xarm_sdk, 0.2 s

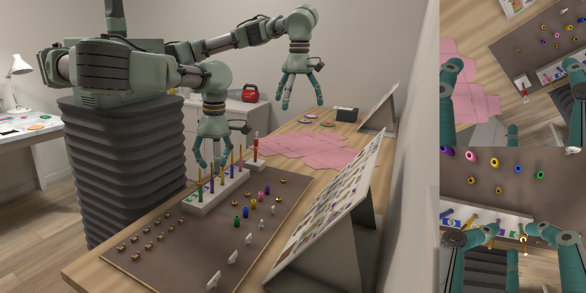R 445 -54 951, 0 -1 -100, -29 -96 1, 43, tips 0 -29 146, 25 14 147, -26 14 147. L 564 235 1096, 0 0 -100, 0 -100 0, 142, tips 0 82 147, 71 -41 147, -71 -41 147. Base. Camera 846 -640 1274, -51 78 -35, 84 54 0
right.set_servo_cartesian([445.4, -54.0, 951.0, 179.4, 0.0, -16.7])
right.set_gripper_position(255)
right.move_thumb(0.0, -29.3, 146.3)
right.move_index(25.4, 14.5, 146.6)
right.move_middle(-25.6, 14.4, 146.5)
left.set_servo_cartesian([564.3, 235.1, 1095.7, 180.0, 0.1, 0.0])
left.set_gripper_position(850)
left.move_thumb(0.0, 82.0, 146.6)
left.move_index(71.1, -41.0, 146.5)
left.move_middle(-71.1, -41.1, 146.5)
base.move(0.0, 0.0, 0.0)

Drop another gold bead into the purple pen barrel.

right.set_servo_cartesian([468.1, -30.6, 925.6, 179.7, -0.3, -5.2])
right.move_thumb(0.0, -29.4, 146.2)
right.move_index(24.9, 14.7, 146.6)
right.move_middle(-25.0, 14.1, 146.4)
left.set_servo_cartesian([564.5, 235.3, 1095.5, 180.0, 0.1, 0.0])
